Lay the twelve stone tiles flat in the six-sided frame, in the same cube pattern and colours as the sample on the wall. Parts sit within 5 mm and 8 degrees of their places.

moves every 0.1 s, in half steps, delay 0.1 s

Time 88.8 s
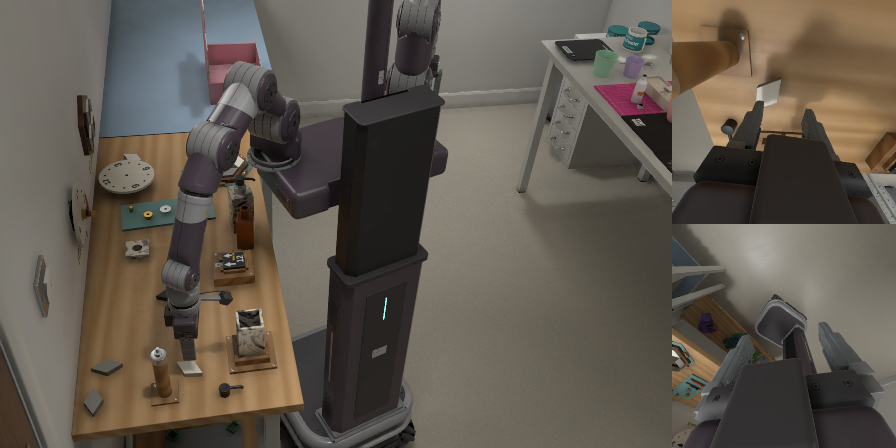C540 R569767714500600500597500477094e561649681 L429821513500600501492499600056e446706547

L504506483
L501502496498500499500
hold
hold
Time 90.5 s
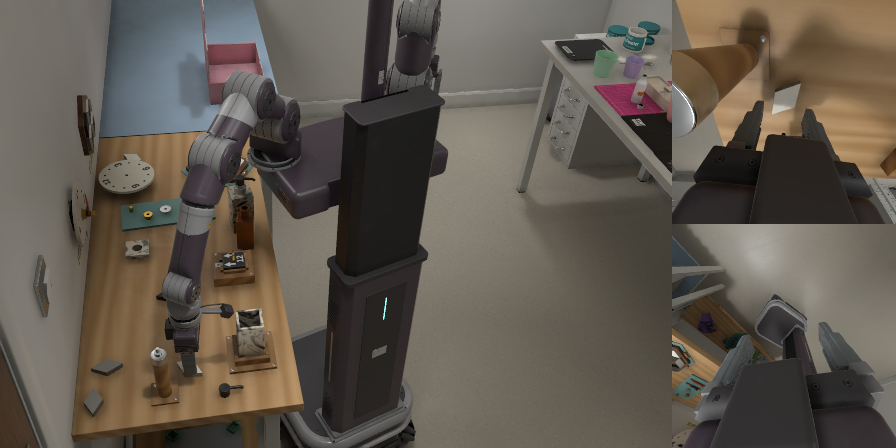C540 R569768714500600500597500477094e561649681 L430825508500600500492500600056e446711544

L499528502
L500522502
L500516502
L500508502
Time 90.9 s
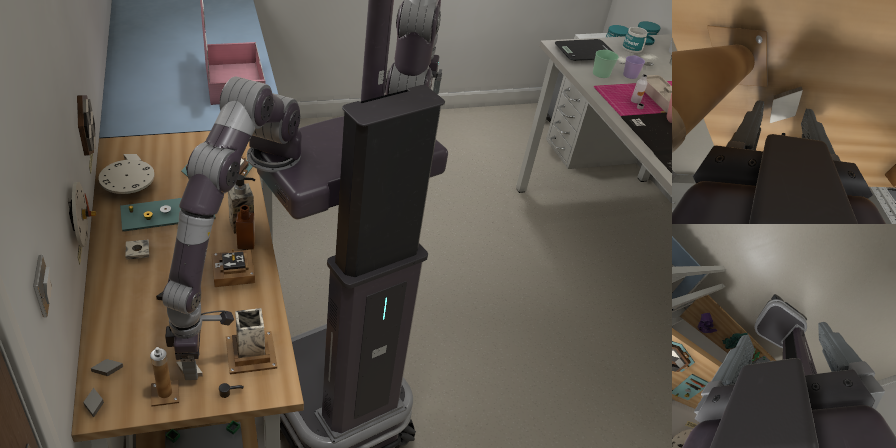C540 R569767714500600500597500477094e561649681 L430830508500600501491499600056e446715544

hold
hold
L500498500498500500471
hold
hold
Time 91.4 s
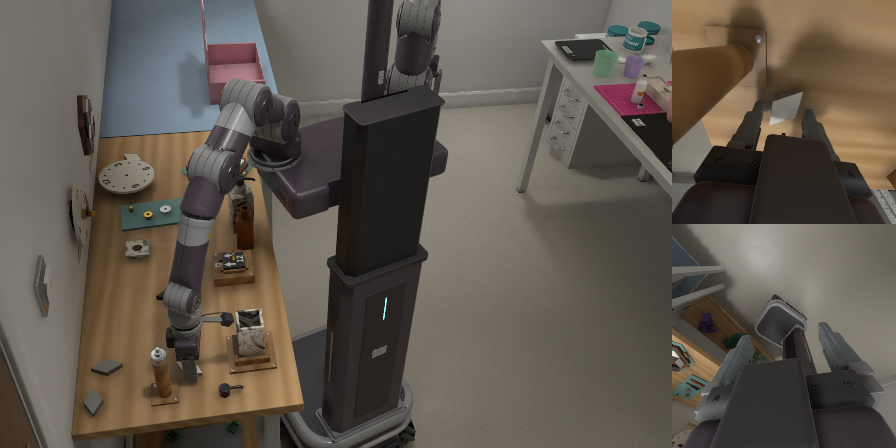C540 R569768714500600500597500477094e561649681 L430831508500600500491500600039e446716544

hold
hold
hold
L500486502
L499470504
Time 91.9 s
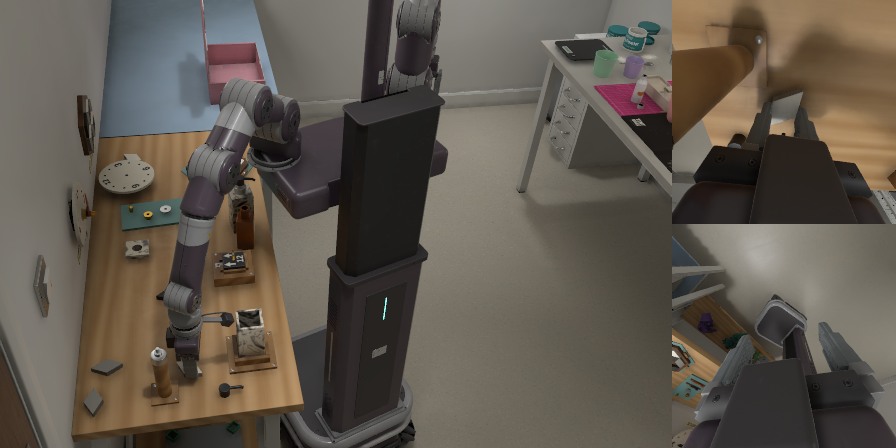C540 R569767714500600500597500477094e561649681 L430830508500600500491500600035e446715544

L497454513500502500500
L494442526502504500500
L487434555502508500500
L481440586502512500500
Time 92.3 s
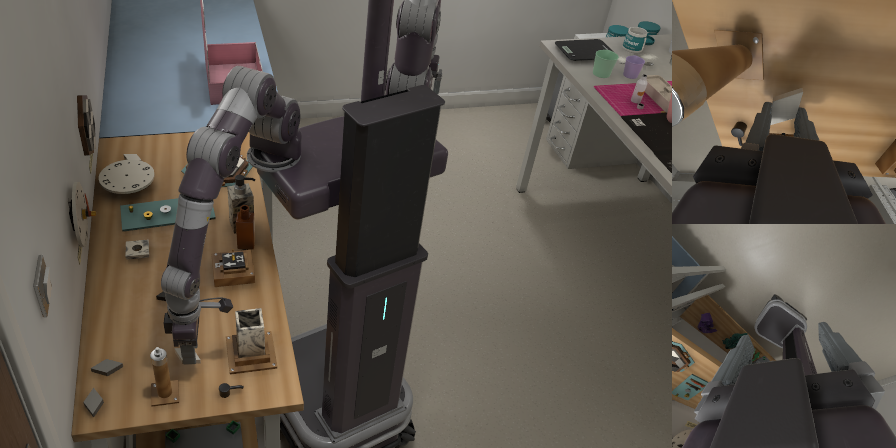C540 R569767713500600500597500477094e561649681 L429820511500600500493500600035e446707546

L475456612502516500500e486440568
Re499502496 L473472629502518500500
L473486637502520500500
L476496638502520500500
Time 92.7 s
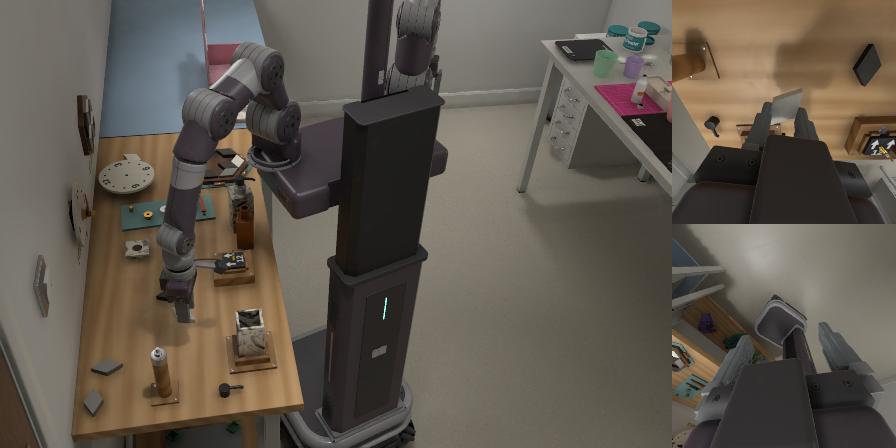C540 R569768714500600500597500477094e561649680 L423812539500600499507501600035e441692564

L480500639502520501500
L482500639502520501500
L484500638502520500500
L484500638502520500500
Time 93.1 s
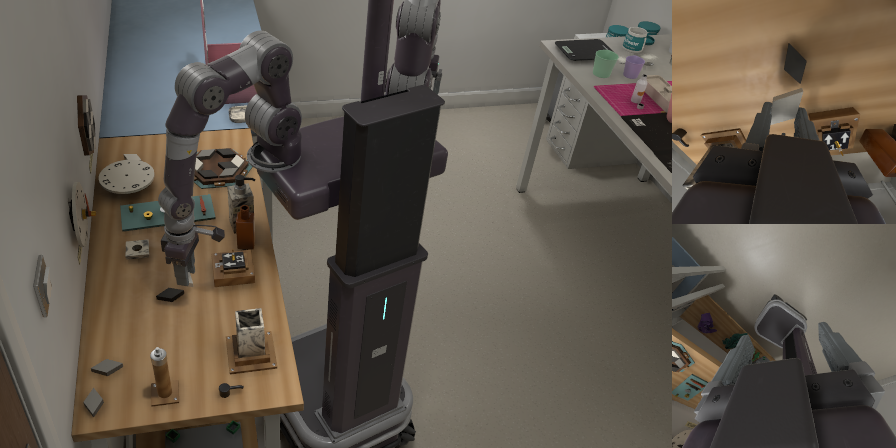C540 R569768714500600500597500477094e561649680 L419812569500600499521501598035e435688580

L488500639502520501500
L490500639504520501500
L492500638504520499500
L497500639502522500500e492498599
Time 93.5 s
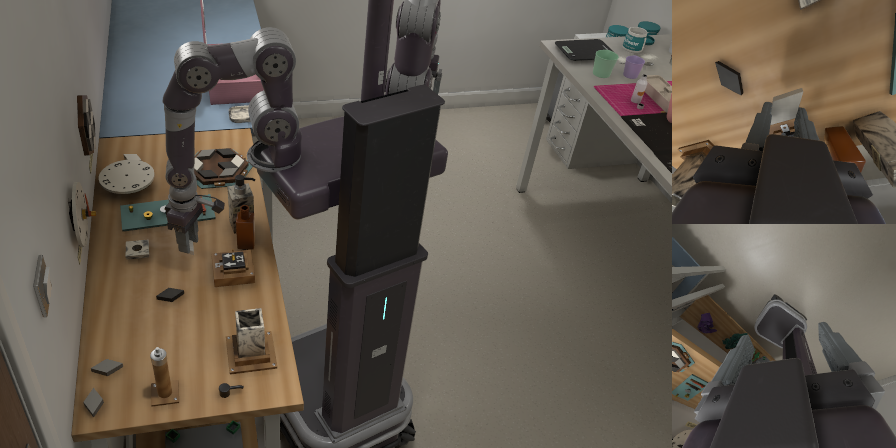C540 R569768714500600500597500477094e561649680 L417812598500600499535501594035e430686600

Re500502500 L497500639502522500500e509502601
L498498639502518500500
L503500640502520500500
L505504639504520499500
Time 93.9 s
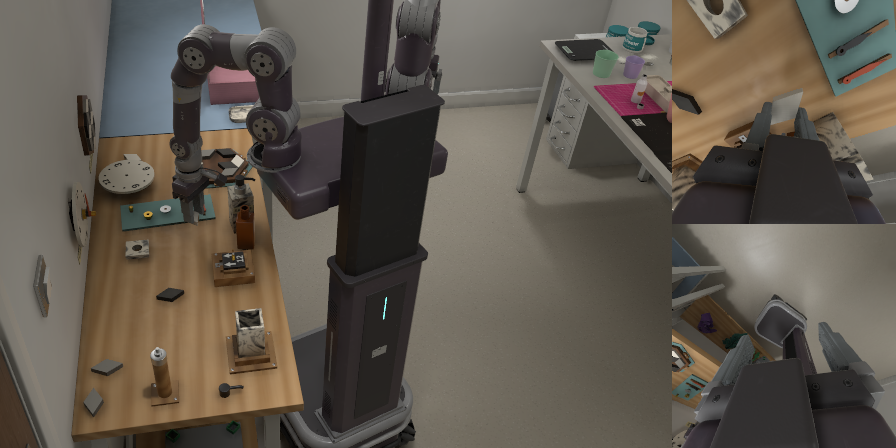C540 R569768714500600500597500477094e561649680 L416812624500600498547502588035e432687616

L507508639504520499500
L507510639504520499500
L511512640504520499500
L513516639504520499500
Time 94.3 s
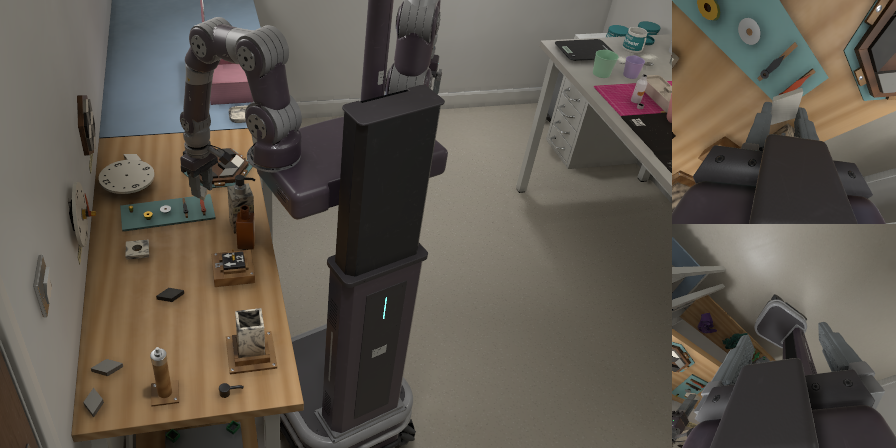C540 R569768714500600500597500477094e561649680 L418814657500600499561501579035e436692640

L515518639502520500500
L518518634502520500500
L518518619504518499500
L515518599504514499500
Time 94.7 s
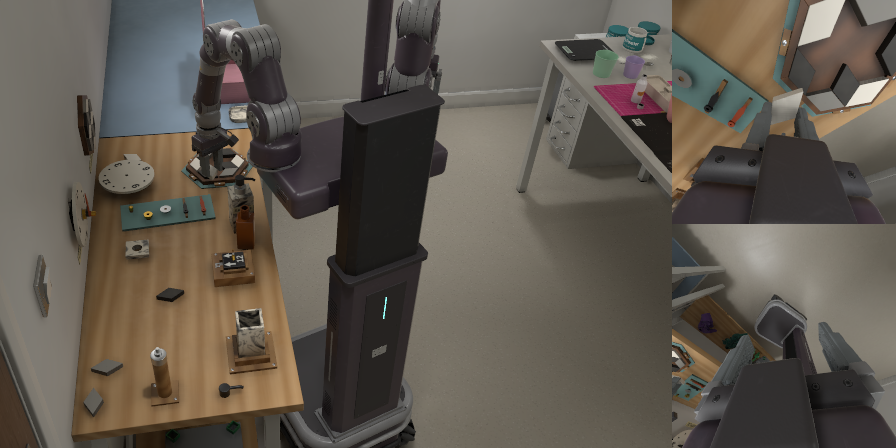C540 R569768714500600500597500477094e561649680 L421818682500600499571501571035e439699652

L510516570502510501500
L506514540502506501500
L504510517
L501506504
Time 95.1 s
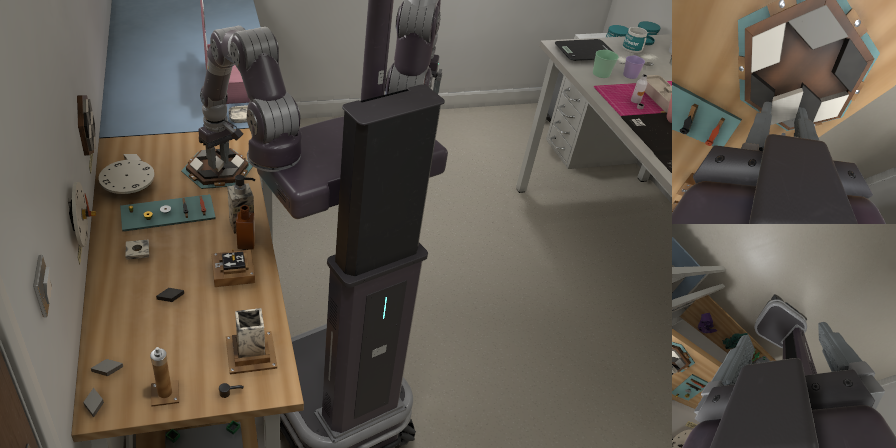C540 R569768714500600500597500477094e561649680 L423822696500600500575500566035e442707661

L500502498
hold
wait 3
L501498496
hold
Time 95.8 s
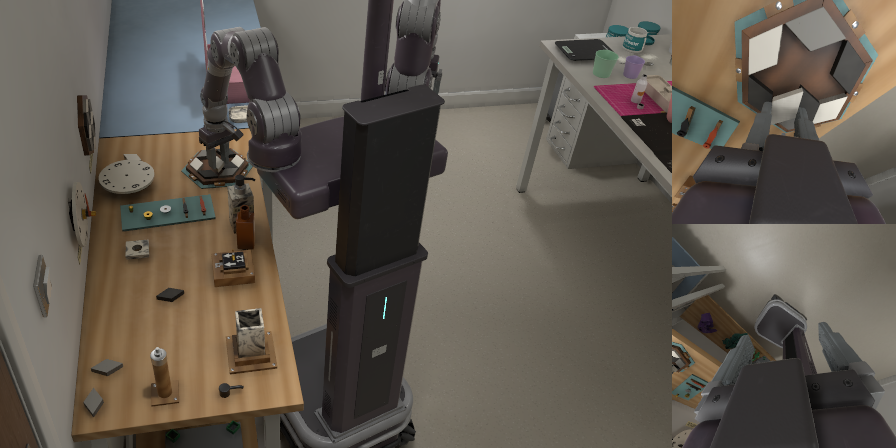C540 R569768714500600500597500477094e561649680 L423822696500600500575500566035e441707661

hold
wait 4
L499502496
L499506496
L501508498
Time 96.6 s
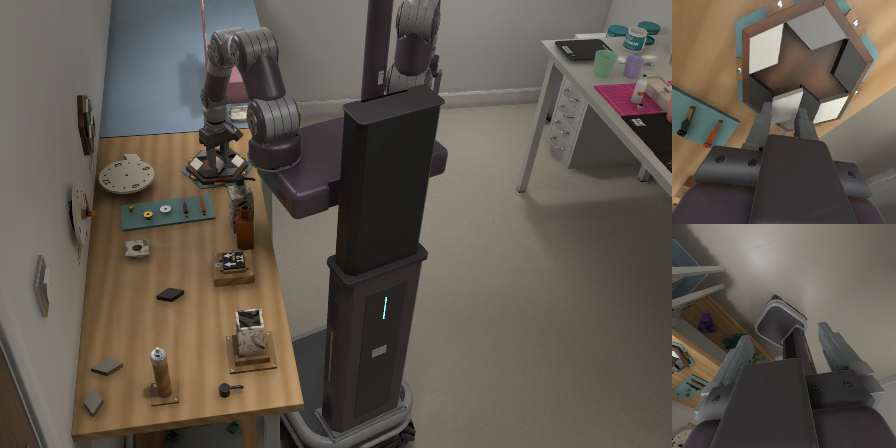C540 R569768714500600500597500477094e561649680 L423823695500600500575500566035e441708661

L500510500500502500500
L500510498
L500510498
L501508498
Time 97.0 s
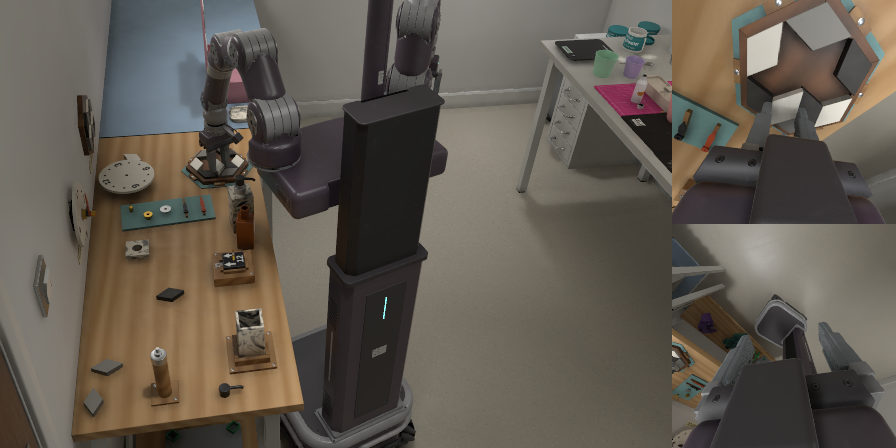C540 R569768714500600500597500477094e561649680 L423825695500600500576500565035e441710661

L501506498
L501504498
hold
L501500498502500500510
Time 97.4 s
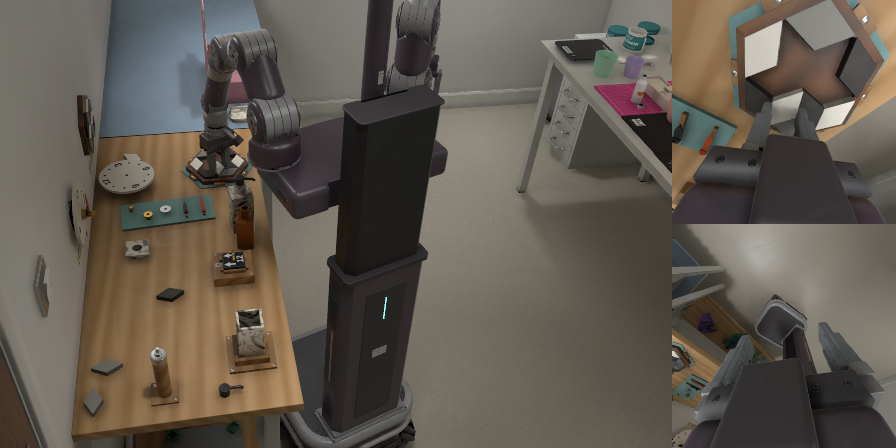C540 R569768714500600500597500477094e561649680 L423827695500600500576500565035e441711661

L501498498502500500508
hold
hold
hold
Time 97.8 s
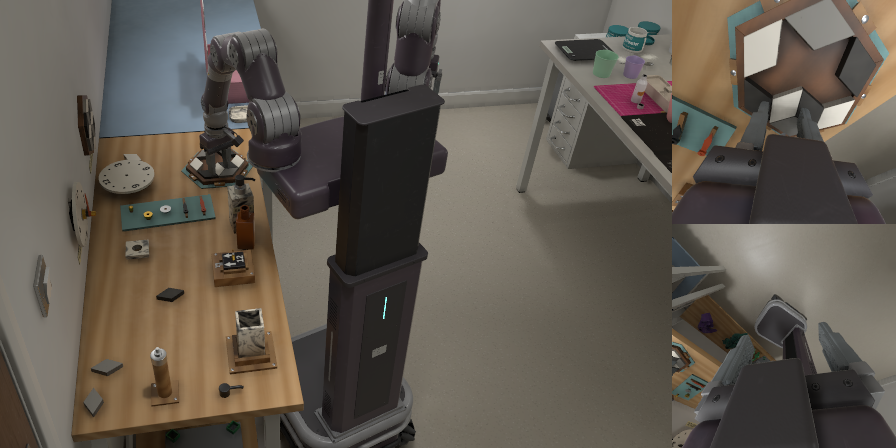C540 R569768714500600500597500477094e561649680 L423826695500600501576500565043e441711661

hold
L500488498
L499476496500500500513
L500462492
L498454484500498500500
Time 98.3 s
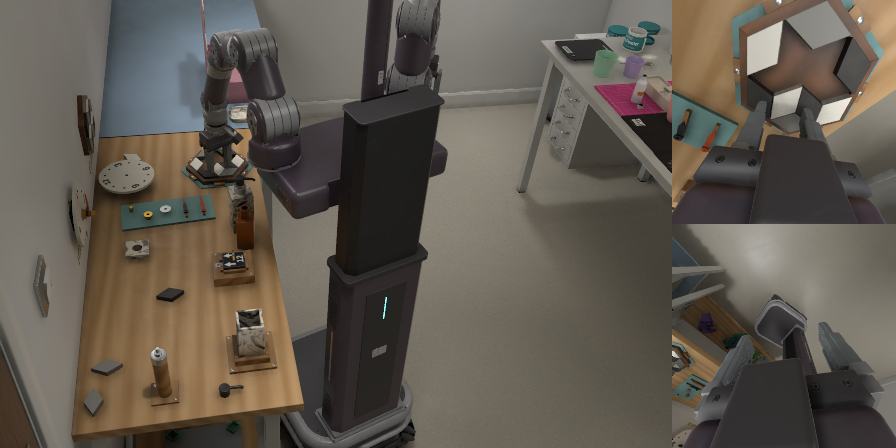C540 R569768714500600500597500477094e561649680 L423823695500600501576500565056e441709661

L492458463500496500500e501460471
L486468436500494500500e495466458
Re501500506 L480482406500492500500e485466448
L474494385498490500500
